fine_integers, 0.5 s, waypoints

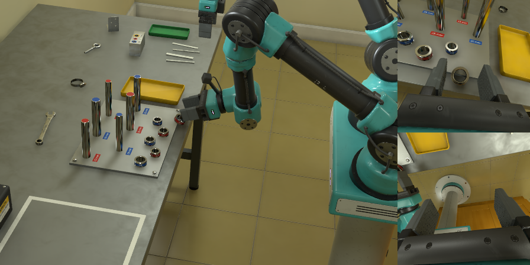R 582 -275 213, 0 0 -100, 0 -100 0, 94. L 597 -43 44, 94 8 -35, 8 -100 0, 53. Camera 337 1630 1122, 11 -82 -57, -98 -17 6
58162,-27464,21324,-31413,1,-2,9400,59682,-4293,4417,-25351,-1026,-17688,5300

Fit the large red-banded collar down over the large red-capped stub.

58165,-27458,21328,-31415,0,0,9400,59986,-4099,4086,-25328,-1089,-17714,4700
